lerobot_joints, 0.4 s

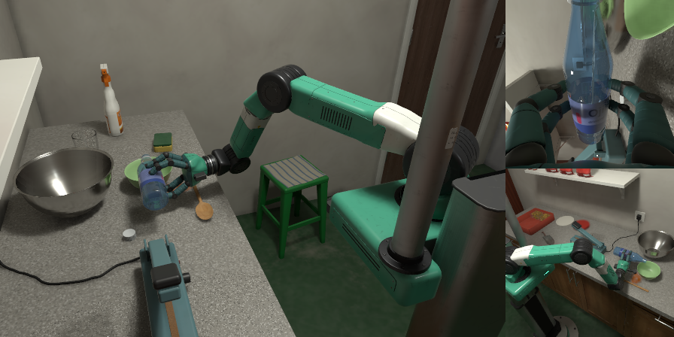R joints -31 77 78 110 81 22, 486 534 109, -17 99 0, 2 0 -100, 54, tips 18 -36 146, 18 34 146, -18 34 146, -18 -36 146. Torso joints 934. Camera -466 581 710, 80 -28 -52, -33 -94 0
{"j1.pos": -31.4, "j2.pos": 76.7, "j3.pos": 78.2, "j4.pos": 109.7, "j5.pos": 81.0, "j6.pos": 22.3, "grip.pos": 43, "thumb_x.pos": 18.4, "thumb_y.pos": -36.1, "thumb_z.pos": 146.0, "index_x.pos": 18.4, "index_y.pos": 34.1, "index_z.pos": 146.0, "middle_x.pos": -18.4, "middle_y.pos": 34.3, "middle_z.pos": 146.0, "ring_x.pos": -18.4, "ring_y.pos": -35.8, "ring_z.pos": 146.2, "t1.pos": 933.7}

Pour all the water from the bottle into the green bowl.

{"j1.pos": -31.3, "j2.pos": 76.4, "j3.pos": 78.2, "j4.pos": 109.9, "j5.pos": 81.6, "j6.pos": 26.7, "grip.pos": 31, "thumb_x.pos": 18.4, "thumb_y.pos": -17.5, "thumb_z.pos": 141.9, "index_x.pos": 18.4, "index_y.pos": 7.0, "index_z.pos": 139.0, "middle_x.pos": -18.4, "middle_y.pos": 7.3, "middle_z.pos": 139.0, "ring_x.pos": -18.4, "ring_y.pos": -9.1, "ring_z.pos": 139.3, "t1.pos": 933.8}
